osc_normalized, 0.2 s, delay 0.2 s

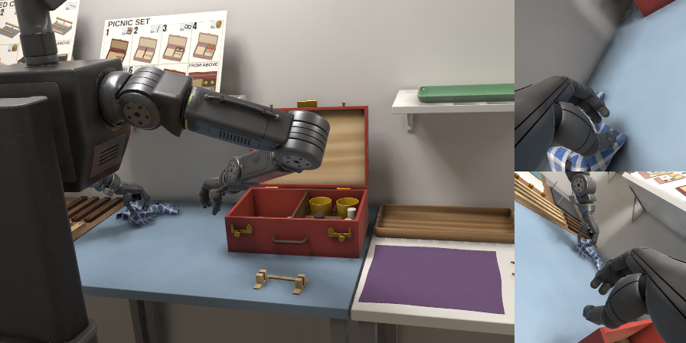R 394 -169 947, 21 31 -93, 53 76 37, 22, tips 13 22 104, 20 56 105, 5 57 105, -8 34 55, -18 33 50. L 565 155 860, 19 -6 -98, -79 58 -19, 19, tips 13 -25 104, 20 -56 105, 5 -57 104, -8 -34 55, -18 -33 50. Base. Camera -893 -763 1468, 90 32 -29, 31 -95 -8

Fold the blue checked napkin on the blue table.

[0.000, 0.000, 0.000, 0.000, 0.000, 0.000, 0.45, 0.000, 0.000, 0.000, 0.000, 0.000, 0.000, 0.000, 0.000, 0.000, 0.000, 0.000, 0.000, 0.000, 0.000, 0.000, -0.012, 0.007, -0.015, -0.045, -0.081, 0.145, 0.41, 0.000, 0.000, 0.000, 0.000, 0.000, 0.000, 0.000, 0.000, 0.000, 0.000, 0.000, 0.000, 0.000, 0.000, 0.000, 0.000, 0.000, 0.000]
